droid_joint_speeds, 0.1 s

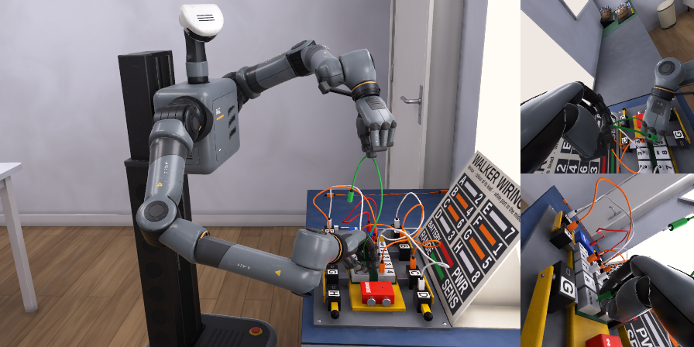R joints 5 54 -11 78 -54 59 69, 555 -310 62, 46 33 -82, 19 87 45, 0, tips 15 42 121, 25 61 127, 6 50 122, -13 47 120. L joints 115 14 -85 68 104 -50 21, 565 -267 315, 0 0 -100, -53 85 -1, 0, tips 17 -38 108, 24 -49 109, 6 -45 63, -14 -43 56. Torso joints 557. Base. Camera 609 -1358 623, -26 92 -30, 97 26 -5

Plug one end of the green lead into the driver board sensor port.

[0.00, -0.01, -0.01, -0.03, 0.00, 0.01, -0.03, 1.00, 0.000, 0.000, 0.000, 0.000, 0.000, 0.000, 0.000, 0.000, 0.000, 0.000, 0.000, 0.000, 0.00, 0.00, 0.00, 0.00, 0.00, 0.00, 0.00, 1.00, 0.000, 0.000, 0.000, 0.000, 0.000, 0.000, 0.000, 0.000, 0.000, 0.000, 0.000, 0.000, 0.000, 0.000, 0.000, 0.00]
